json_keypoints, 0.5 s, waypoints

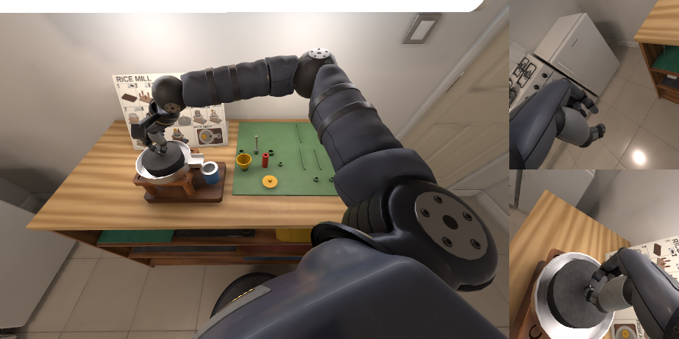R 583 -4 178, 4 3 -100, 75 65 5, 0, tips 16 37 124, 16 57 125, 7 45 63, -10 43 56, -22 42 50. L 300 501 199, 0 -1 -100, -88 -48 0, 10, tips 15 -29 124, 15 -64 126, 7 -44 74, -10 -40 66, -21 -40 60. Base. Head -34 52. Camera 113 -42 553, 52 -35 -78, -56 -83 0
{"right": {"points": [577.2, -7.3, 297.7, 575.0, -10.8, 177.4, 590.1, 2.3, 178.4], "thumb": [15.6, 37.0, 123.7], "index": [16.4, 56.6, 125.1], "middle": [6.5, 45.2, 63.1], "ring": [-10.1, 43.5, 55.7], "little": [-22.1, 41.9, 50.4]}, "left": {"points": [300.0, 501.6, 318.9, 287.2, 493.6, 198.9, 313.5, 507.8, 198.9], "thumb": [14.7, -29.3, 124.2], "index": [15.1, -64.4, 125.8], "middle": [6.7, -43.9, 73.6], "ring": [-9.9, -40.2, 66.3], "little": [-21.2, -39.5, 59.6]}, "base": [0.0, 0.0, 0.000], "head": [-0.589, 0.900]}

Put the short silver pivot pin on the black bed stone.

{"right": {"points": [577.3, -7.2, 297.2, 572.7, -12.8, 176.7, 592.6, 4.4, 178.0], "thumb": [15.6, 31.4, 123.9], "index": [15.3, 62.3, 125.4], "ring": [-10.2, 43.7, 55.6], "little": [-21.4, 41.0, 51.1]}, "left": {"points": [300.2, 501.6, 318.8, 287.3, 493.6, 198.9, 313.8, 507.9, 198.8], "thumb": [14.6, -29.1, 124.2], "index": [15.7, -64.0, 125.8], "middle": [6.6, -43.9, 73.8], "ring": [-9.9, -40.2, 66.4], "little": [-20.9, -39.6, 58.9]}}
